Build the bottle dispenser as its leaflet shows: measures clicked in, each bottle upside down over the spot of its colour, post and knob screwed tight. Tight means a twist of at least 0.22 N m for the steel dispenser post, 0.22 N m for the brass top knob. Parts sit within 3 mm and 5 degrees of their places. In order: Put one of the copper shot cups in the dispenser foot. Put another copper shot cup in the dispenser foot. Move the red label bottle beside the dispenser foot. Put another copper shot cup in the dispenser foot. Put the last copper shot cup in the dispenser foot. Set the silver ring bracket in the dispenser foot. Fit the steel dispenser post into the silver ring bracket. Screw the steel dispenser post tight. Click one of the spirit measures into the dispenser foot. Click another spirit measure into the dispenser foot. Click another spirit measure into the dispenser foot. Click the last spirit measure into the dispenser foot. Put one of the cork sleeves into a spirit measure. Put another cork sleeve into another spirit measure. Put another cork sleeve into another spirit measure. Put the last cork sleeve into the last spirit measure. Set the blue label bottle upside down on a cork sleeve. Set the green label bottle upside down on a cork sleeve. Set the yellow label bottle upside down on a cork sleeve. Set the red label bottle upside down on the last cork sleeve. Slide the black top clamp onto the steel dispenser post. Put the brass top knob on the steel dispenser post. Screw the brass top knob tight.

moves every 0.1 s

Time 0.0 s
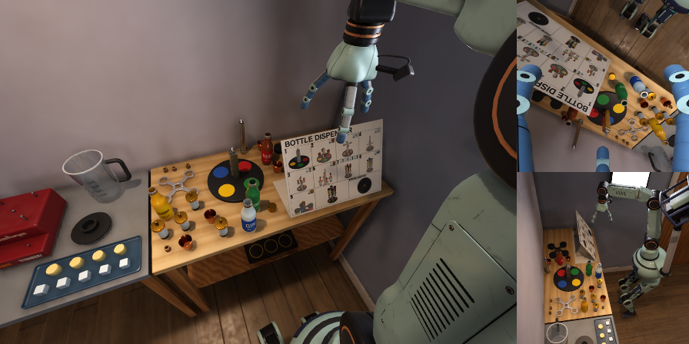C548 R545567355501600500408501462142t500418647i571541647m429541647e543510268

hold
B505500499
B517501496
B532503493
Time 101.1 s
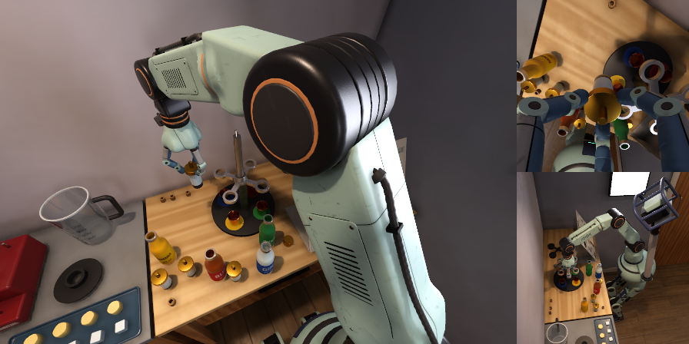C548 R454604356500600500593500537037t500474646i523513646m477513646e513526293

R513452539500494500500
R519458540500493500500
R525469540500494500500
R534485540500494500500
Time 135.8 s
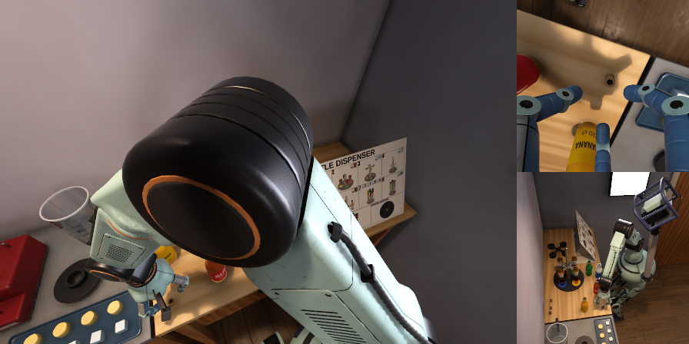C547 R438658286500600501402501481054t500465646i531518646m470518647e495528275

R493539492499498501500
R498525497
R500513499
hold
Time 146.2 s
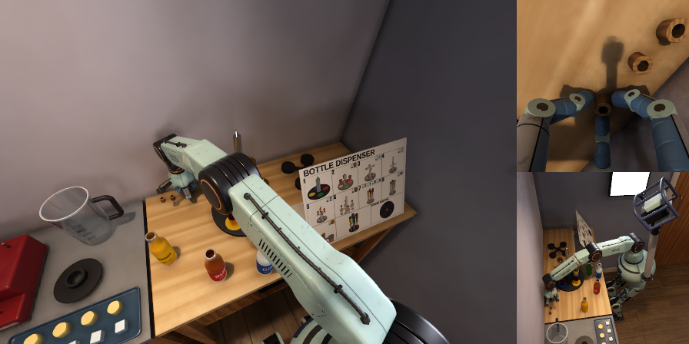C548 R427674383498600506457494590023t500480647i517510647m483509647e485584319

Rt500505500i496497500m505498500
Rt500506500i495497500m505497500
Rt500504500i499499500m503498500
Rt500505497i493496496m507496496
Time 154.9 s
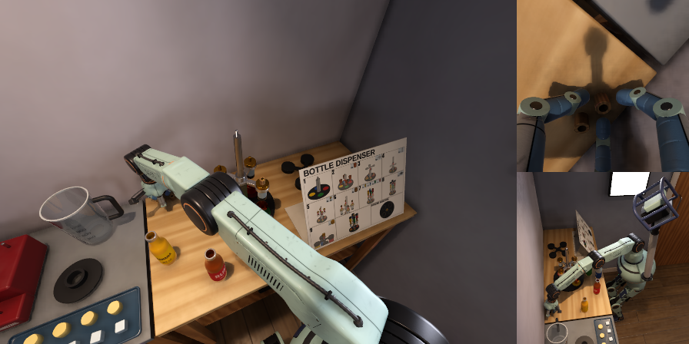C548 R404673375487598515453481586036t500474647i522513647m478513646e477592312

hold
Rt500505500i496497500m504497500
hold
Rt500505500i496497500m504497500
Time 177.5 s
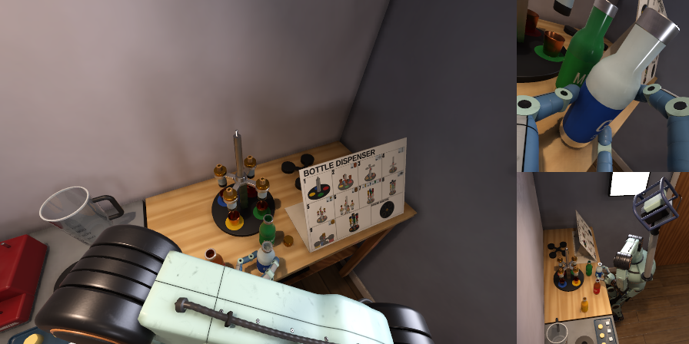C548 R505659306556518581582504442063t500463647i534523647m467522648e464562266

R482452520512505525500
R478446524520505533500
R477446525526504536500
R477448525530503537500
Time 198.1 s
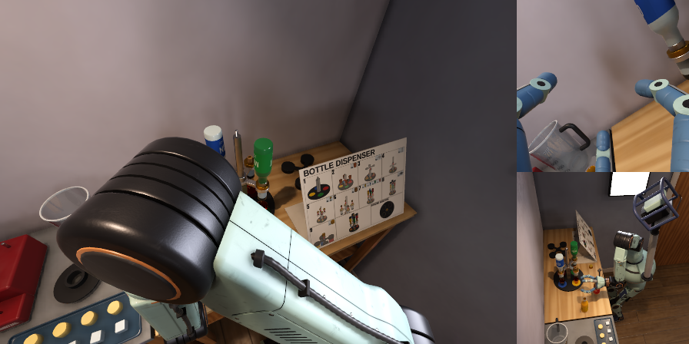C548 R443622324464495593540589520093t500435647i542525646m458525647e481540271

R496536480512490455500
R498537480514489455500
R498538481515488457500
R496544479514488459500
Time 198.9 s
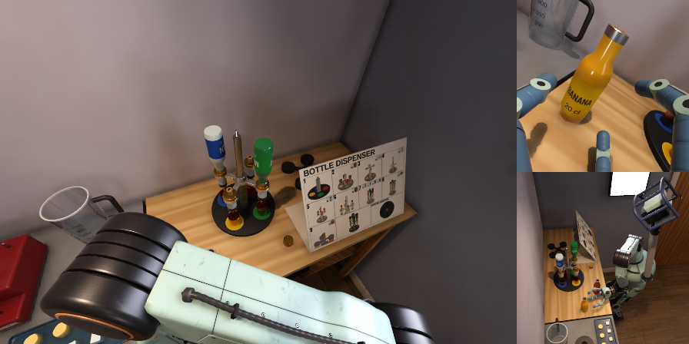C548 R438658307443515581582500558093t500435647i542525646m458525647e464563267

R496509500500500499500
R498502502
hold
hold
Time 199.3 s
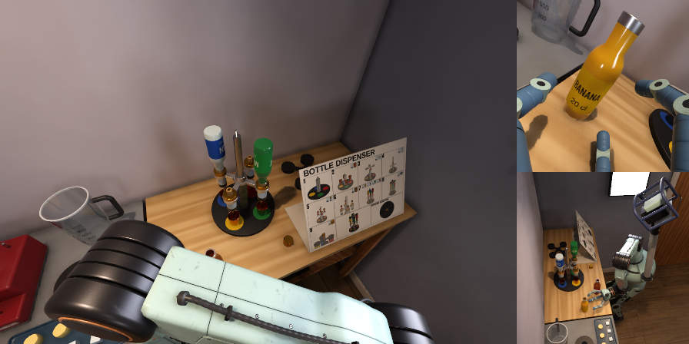C548 R436660307443516581582499558093t500435647i542525646m458525647e463565268

hold
R493502510
R486504519
R484505522
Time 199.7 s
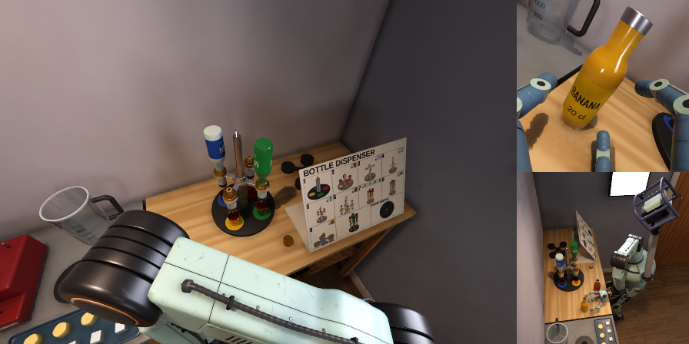C548 R432661313443516581582500558093t500435647i542525646m458525647e464565271

R486504519
R489502511
R492501504
hold
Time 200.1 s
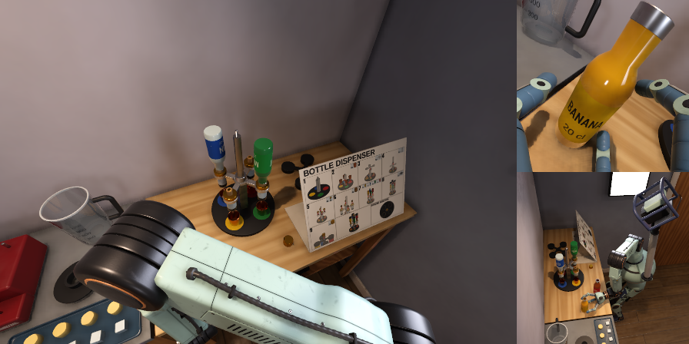C548 R428662317443516581582500558093t500435647i542525646m458525647e464566275

hold
hold
Rt500515500i492495500m508495500
Rt500527501i490494501m510494500
Rt500516504i491495500
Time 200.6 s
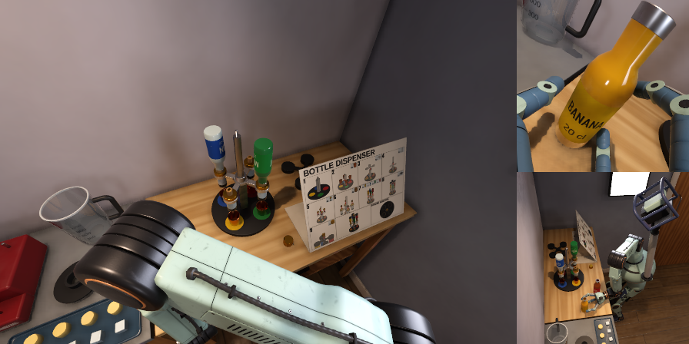C548 R428662317443516581582500558075t500449647i537521647m463522647e464566275

Rt500523498
Rt500531490m503498499
Rt500530490i496497499m504496499
R500500500i496492499m505492499
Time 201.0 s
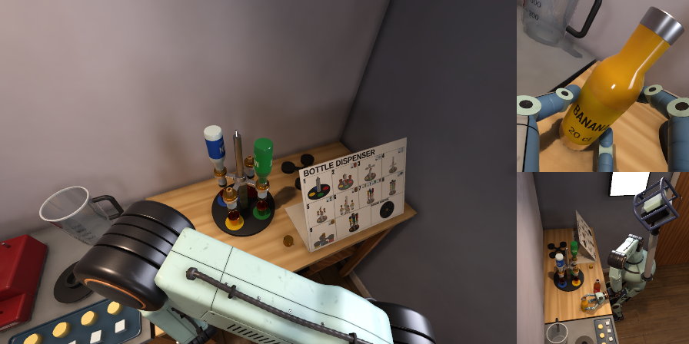C548 R428662317443516581582500558064t500465647i534526647m466526647e464566275

Ri495483498m506484498
Ri492480497m508480497
Ri491479496m510479496
Ri490479496
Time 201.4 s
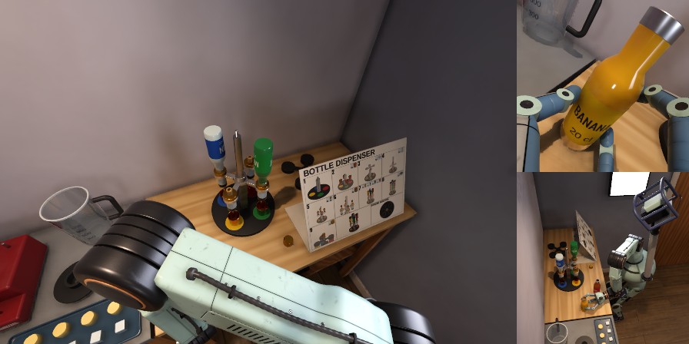C548 R428663317443516581582499558063t500464647i534524647m467525647e464566275

hold
R500498500500500501500
R500488501500500503500
R501475503499502507500
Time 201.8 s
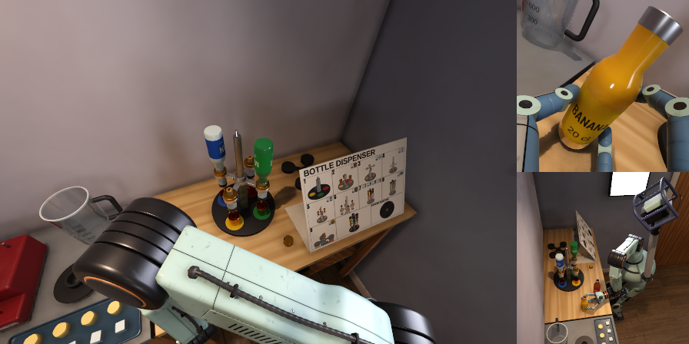C548 R428659317443515581582502558063t500463647i533523647m466523647e465565275

R504461508494506520500
R506453512488510532500
R505454513485512540500
R504460511485512544500
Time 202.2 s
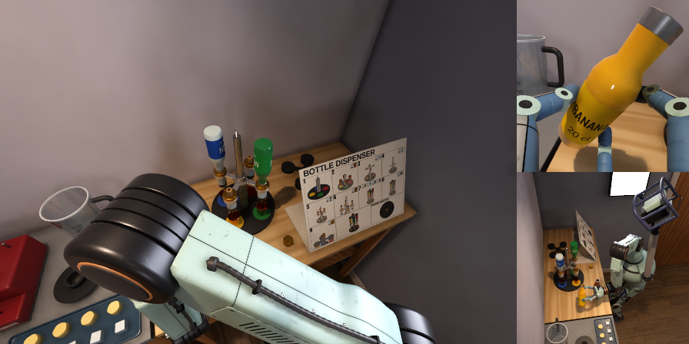C548 R431640322451504587576551541063t500463647i533523647m466523647e471553274

R504465510486510544500
R505465510487509545500
R510467512487509546500
R515469513489508546500
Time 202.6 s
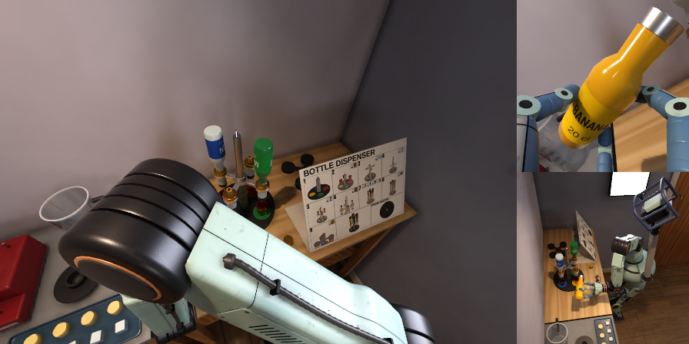C548 R435625327464493593528594518063t500463647i533523647m467523647e476546273

R520472514490508546500
R523475515491508546500
R525476515493508546500
R526477515495508546500
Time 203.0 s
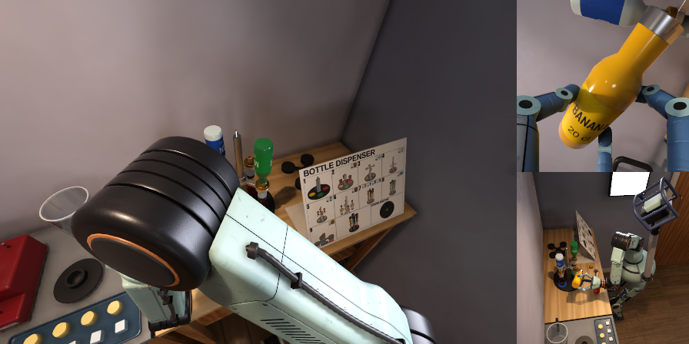C548 R445614334483486598462592506063t500463647i533523647m467523647e481541274

R527478515497508546500
R527479516499508546500
R528480516502508545500
R531479517504508544500
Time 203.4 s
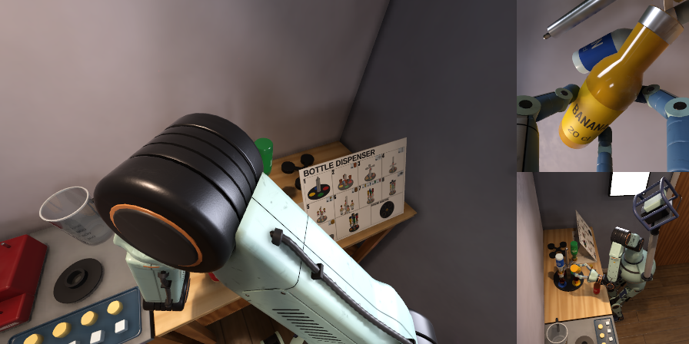C548 R458605341506482598413547514063t500463647i533523647m467523647e486536277

R535479520505509535500
R537481521505509523500
R526490514503506511500
R510499505501503503500
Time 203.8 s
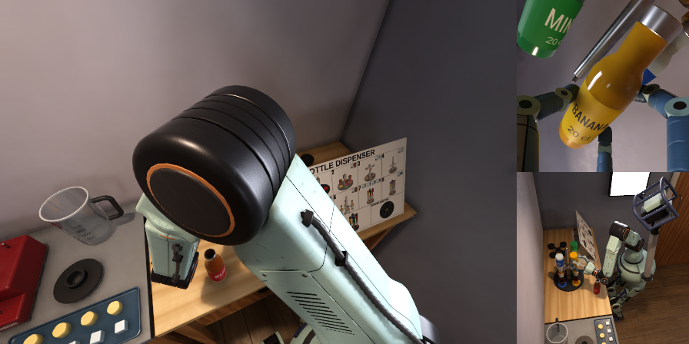C548 R471600348521481596405519525062t500462647i533522647m467523647e492532280

hold
hold
hold
hold
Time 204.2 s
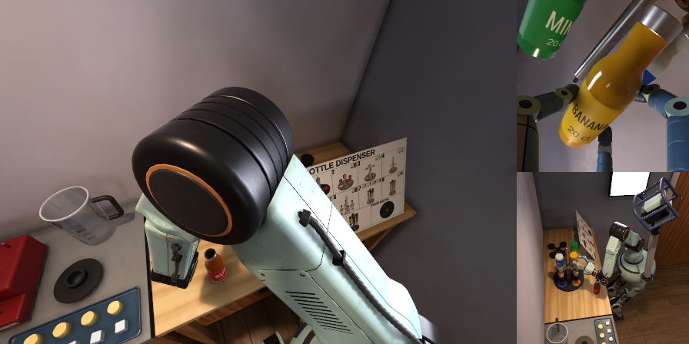C548 R471600348522481596405519525062t500462647i533522647m467523647e492533281

R499504501
R498508501
R498508501
R500504500
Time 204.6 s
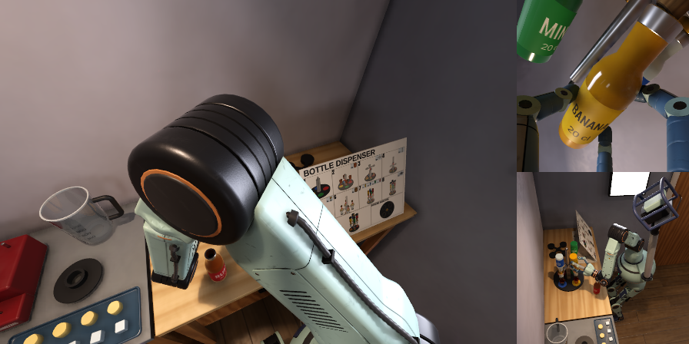C548 R471603348522480596405519525062t500462647i533522647m467523647e490535282

R502501499
R503500499
R503500500
R503500500
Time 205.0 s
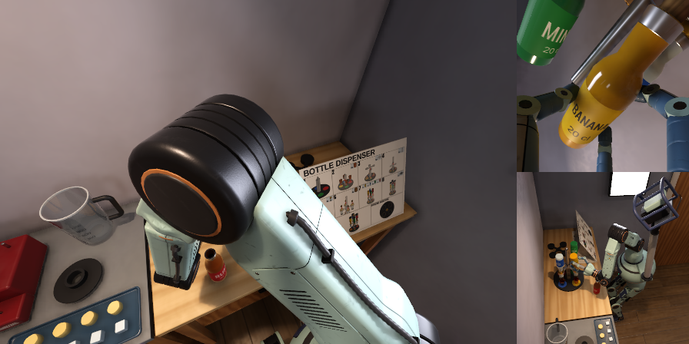C548 R472603348522481596405519525062t500462647i533523647m467522647e490535282

hold
R502500499
R502501500500500501500
R502501500500500503500
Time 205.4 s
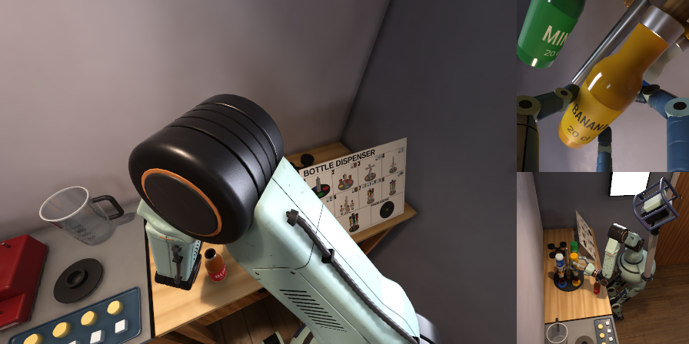C548 R472603348522481596405517525062t500462647i533523647m467522647e490535282

hold
hold
hold
R503501499501500503500
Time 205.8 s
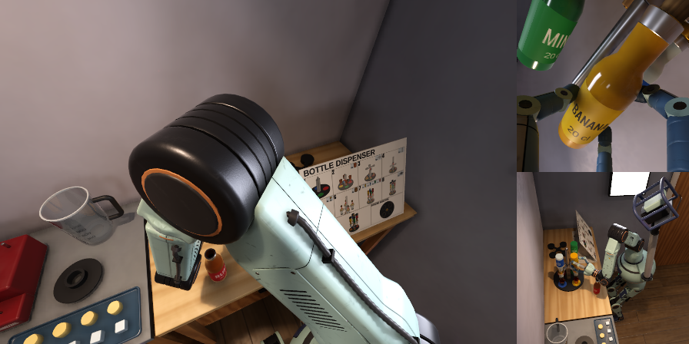C548 R473604348522481596404515525062t500462647i533523647m467522647e490535282

R507502499502500507500
R508503499502500509500
R507504499501500508500
R504506500500501505500
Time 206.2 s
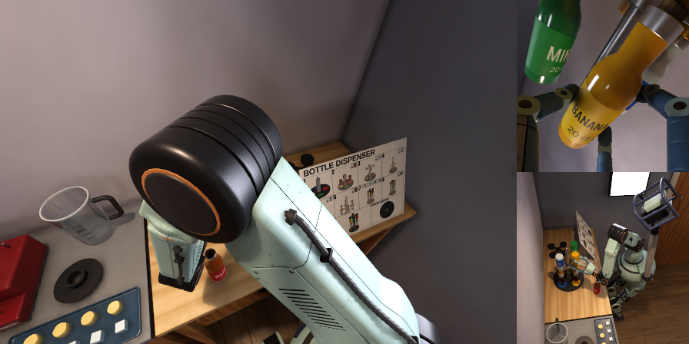C548 R476605347525482595403502525062t500462647i533523647m467522647e490535282

R502508500
R500505500500500500500
R500501500
hold
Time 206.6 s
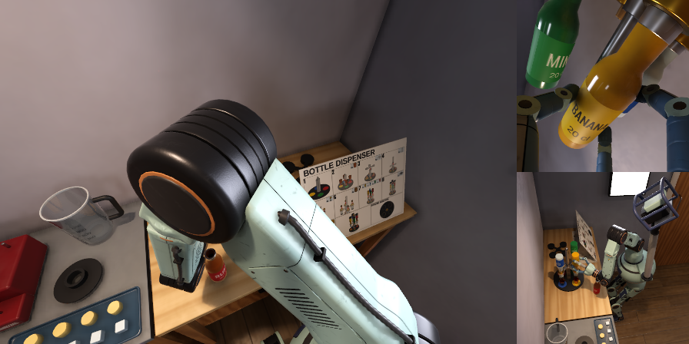C548 R476607347525482595403502526062t500462647i533523647m467522647e489537283

hold
Rt500503499i508504500m492504500
Rt500475500i513508500m487508500
Ri515508500m485508500
Rt500475498i512506499m489505499
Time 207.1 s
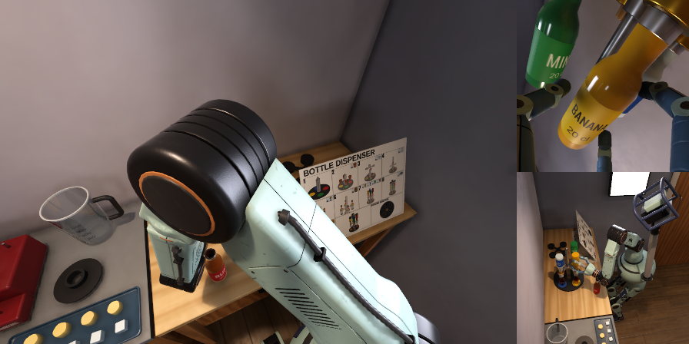C548 R476607347525482595403502526090t500444648i543529647m457528647e489537283

R500501500t500482497i501498499m499498499
Rt500493499i496495500m504496500
R500500500t500501500i495495500m505495500
Ri497497500
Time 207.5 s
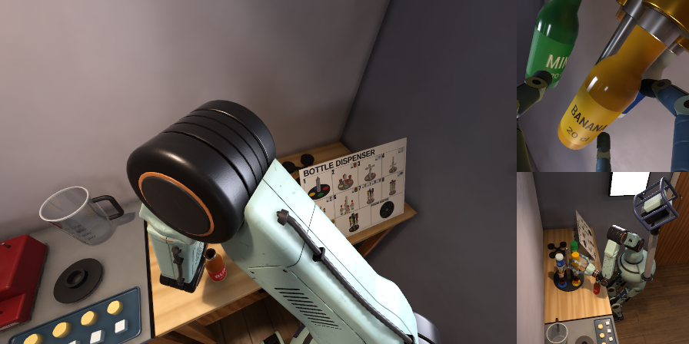C548 R476607347525482595403502526098t500431646i544526647m456526647e489537283

Ri498498500
hold
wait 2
R497500501
R493500500500499500500
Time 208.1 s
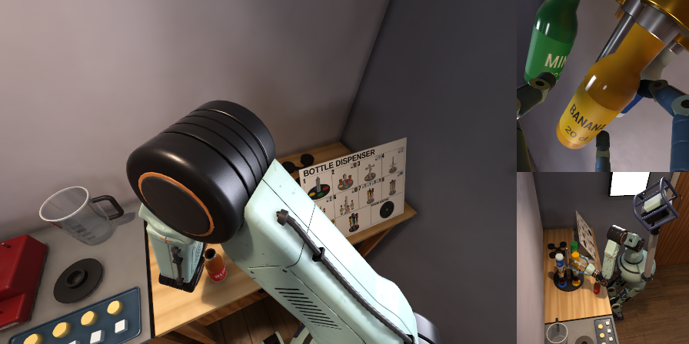C548 R475607348525482595403502526093t500434646i542525647m457525647e488537283

R492501489499496498500
R492502474497493494500
R489505458493493481500
R485509448490494468500
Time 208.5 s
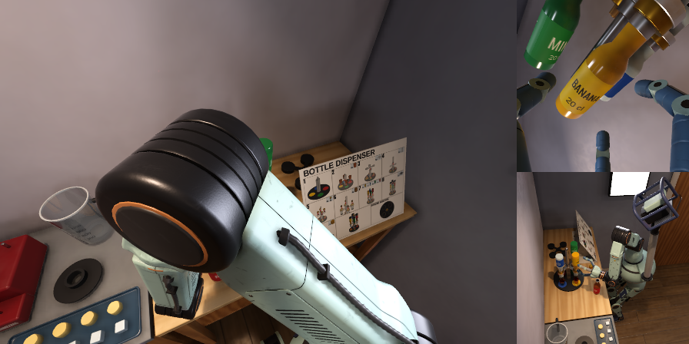C548 R470609334513486598404523516093t500434646i542525647m457525647e487535276

R485512451489498459500
R486513458489502453500
R486515462488504451500
R486516464488504452500
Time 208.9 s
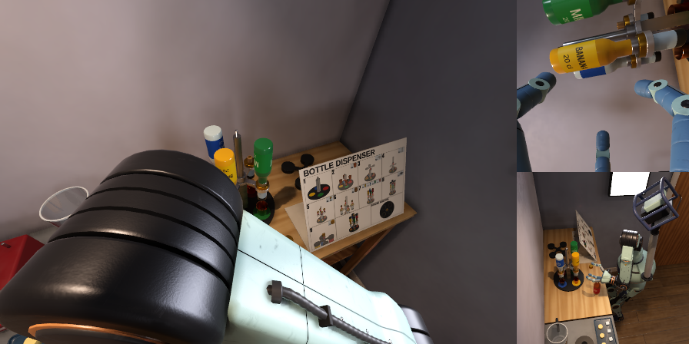C548 R464616316509497600441581508093t500434646i542525647m457524647e483535263

R486518464487503452500
R486520466487502452500
R487523468487502452500
R488526470487503452500
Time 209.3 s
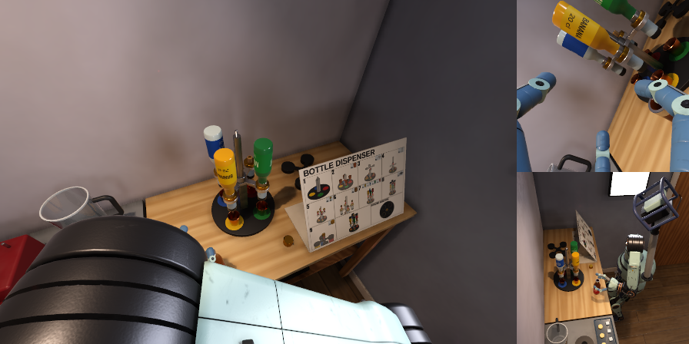C548 R458625301515508599509599491093t500434646i542525647m457524647e479539253

R490529474486504453500
R494531477485504453500
R499532480484503454500
R502533482483503455500
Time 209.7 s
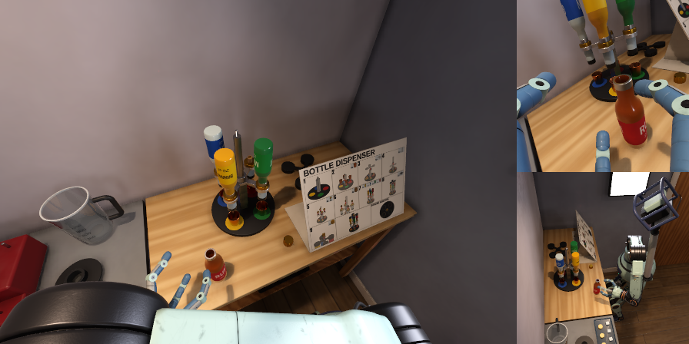C548 R456639291528515595569566469093t500434646i542525647m457524647e471549247

R504535483481504456500
R507538485481504458500
R511539492484504465500
R515536500489504475500
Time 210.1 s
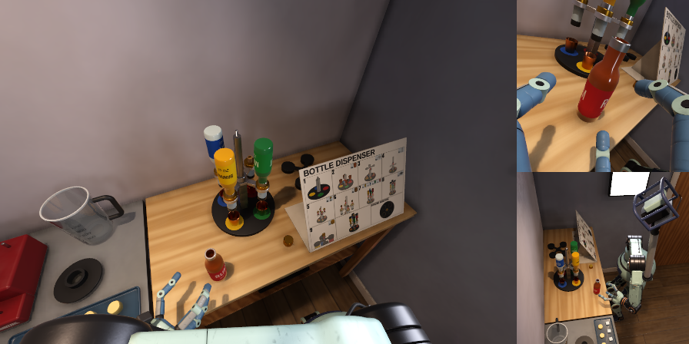C547 R461655286544517588589510454093t500434646i542525647m457524647e463562244

R514525507494504486500
R510513511498504494500
R505504507
hold
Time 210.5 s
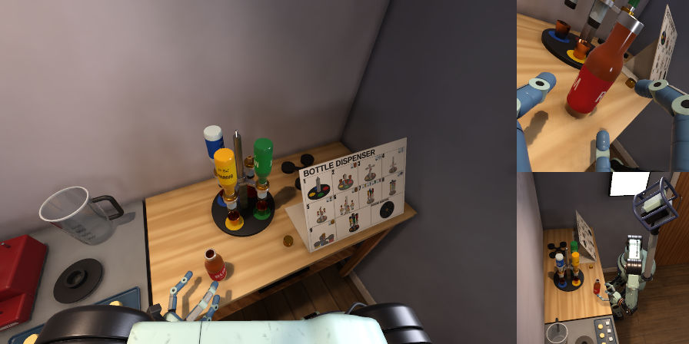C548 R464661289549515586587500451093t500434646i542525647m457524647e460569247

R500500500
hold
R501500502
R506501511
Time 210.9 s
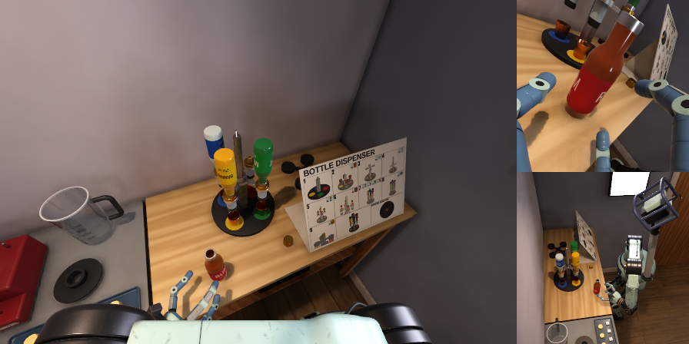C548 R465661290549516586587500451093t500434646i542525647m457524647e460569247

R511503521
R513504524
R512504521
R506502515
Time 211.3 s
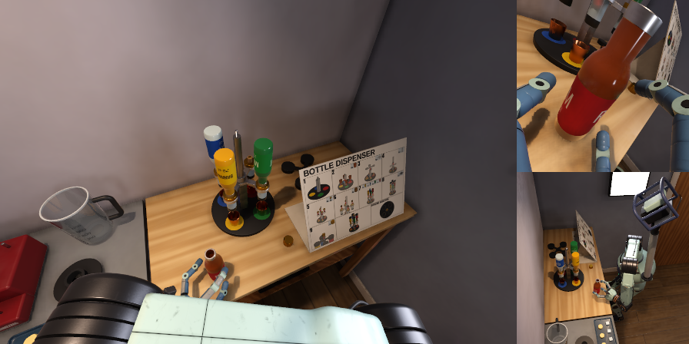C548 R470662299549515586587500451093t500434646i542525647m457524647e460569254

R500501509
R499501504
hold
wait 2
Rt500527501i491494500m510494500
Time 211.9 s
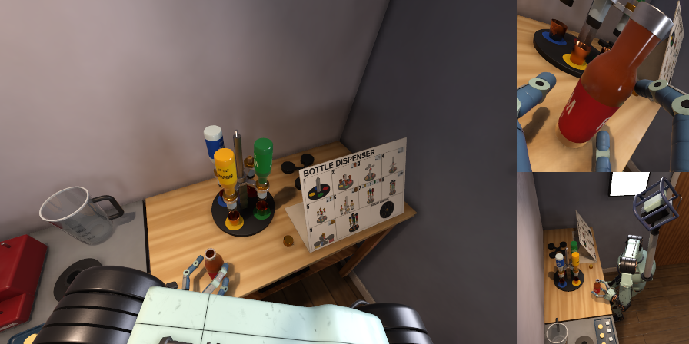C548 R470662301549515586587500451093t500434646i542525647m457524647e460569256

Rt500521503
Rt500522501
Rt500528494
Rt500531490i497498499
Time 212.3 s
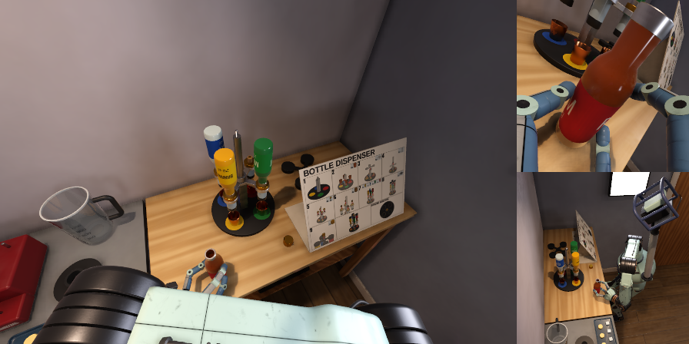C548 R470662301549516586587500451065t500459648i534521647m466521647e460569256

Rt500530489i495496499m503497499
Rt500529488i494488498m504490499
Rt500528486i492480496m506481497
Rt500528486i490479496m509479496
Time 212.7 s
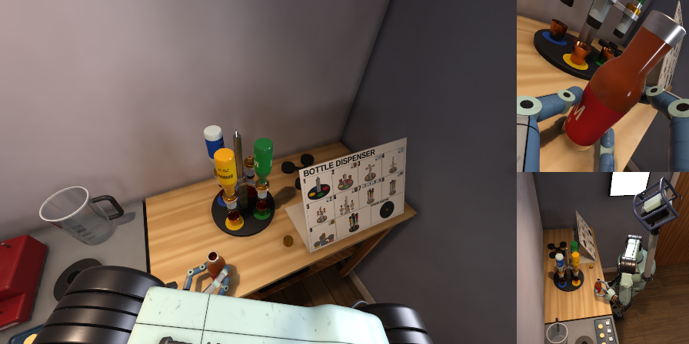C548 R470662301549516586587500451064t500467646i534527647m466527647e460569256

Rm510479496
R500500500
hold
R500498500
R500488501500501502500
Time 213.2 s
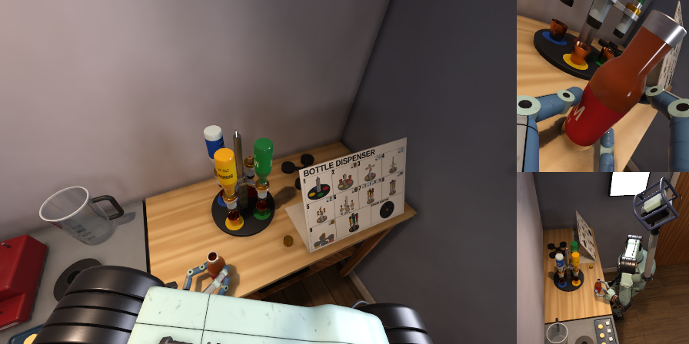C548 R470662301549516586587500451063t500467645i533527647m466526647e460569256

R499474503501503506500
R498457507504509517500
R497447509507517527500
R497449510509522531500
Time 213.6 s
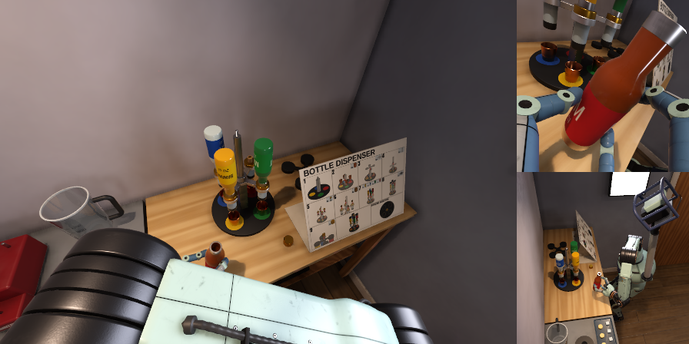C548 R469646303555524580576523440063t500467645i533527647m466526647e469552261

R497457510511525531500
R496463509512528530500
R496468508512529528500
R497471508512530526500
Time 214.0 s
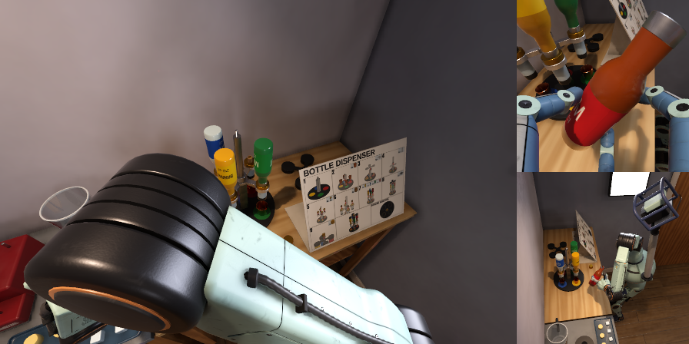C548 R468630307569541559528560425063t500467645i533527647m466527647e481538268

R498472508512531524500
R498472508512532523500
R498473508513533522500
R498472508512534520500
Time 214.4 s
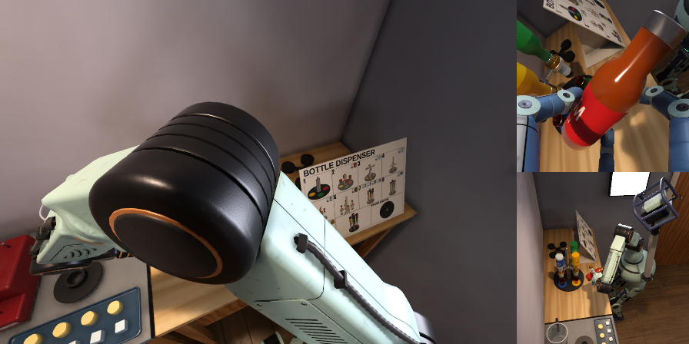C548 R468619309574559534470573439063t500467645i534527647m467527647e491531274

R498472509511535518500
R499472509511536516500
R499472509510536515500
R499470510509537513500
